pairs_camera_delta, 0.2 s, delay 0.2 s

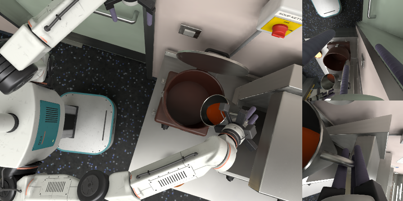R 353 44 800, 67 -45 59, 1 -79 -61, 19. L -59 -298 760, -1 10 99, 11 -99 10, 116. Camera 1248, 1 -10 -99

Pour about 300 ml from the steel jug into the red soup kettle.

R: position x=-1 y=+0 z=-4 rotation rx=-0.3 ry=-0.7 rz=+0.0 grip=-19 | L: position x=-1 y=-1 z=-1 rotation rx=+0.0 ry=+0.2 rz=+0.0
